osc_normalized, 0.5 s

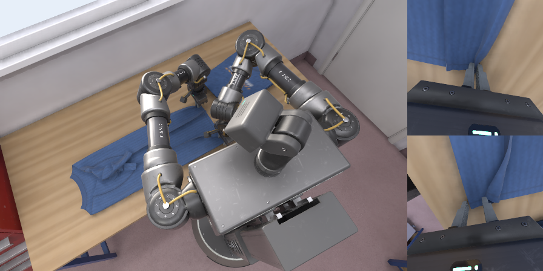R 315 -46 23, 7 1 -100, 99 10 7, 32. L 546 -24 17, 0 0 -100, 99 10 0, 6. Base. Camera -38 202 1021, 38 -16 -91, -43 -90 -2

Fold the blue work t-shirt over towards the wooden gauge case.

[-0.002, -0.001, -0.041, 0.000, 0.000, 0.000, 0.42, 0.000, 0.000, 0.000, 0.000, 0.000, 0.000, 0.92, 0.000, 0.000, 0.000]
